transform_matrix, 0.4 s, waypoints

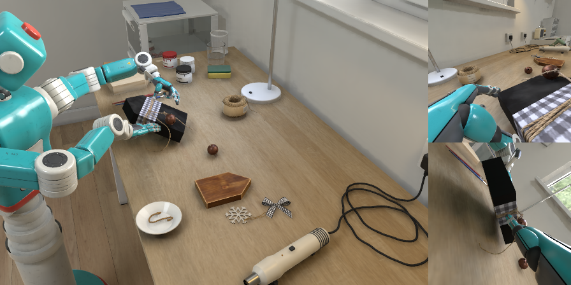R 269 239 47, 7 25 -97, 16 95 26, 18, tips 36 69 49, 17 93 66, 4 101 67, -11 96 64, -27 82 55. L 232 447 73, 30 -68 -67, -92 -39 -1, 63, tips 9 10 80, 16 -70 82, 4 -70 83, -6 -26 44, -14 -25 39. Camera 853 -563 708, -33 76 -56, 92 40 -1
right matrix: -0.985 0.161 0.067 0.269 0.173 0.952 0.251 0.239 -0.024 0.259 -0.966 0.047; gripper: 0.018; thumb: 0.036 0.069 0.049; index: 0.017 0.093 0.066; middle: 0.004 0.101 0.067; ring: -0.011 0.096 0.064; little: -0.027 0.082 0.055
left matrix: 0.261 -0.919 0.296 0.232 -0.620 -0.394 -0.678 0.447 0.740 -0.007 -0.672 0.073; gripper: 0.063; thumb: 0.009 0.010 0.080; index: 0.016 -0.070 0.082; middle: 0.004 -0.070 0.083; ring: -0.006 -0.026 0.044; little: -0.014 -0.025 0.039

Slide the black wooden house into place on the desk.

right matrix: -0.986 0.151 0.065 0.245 0.164 0.928 0.336 0.266 -0.010 0.342 -0.940 0.037; gripper: 0.021; thumb: 0.037 0.069 0.049; index: 0.023 0.097 0.058; middle: 0.005 0.103 0.065
left matrix: 0.305 -0.915 0.264 0.210 -0.686 -0.403 -0.606 0.468 0.661 0.004 -0.751 0.071; gripper: 0.054; thumb: 0.018 0.004 0.082; ring: -0.006 -0.026 0.043; little: -0.014 -0.026 0.039
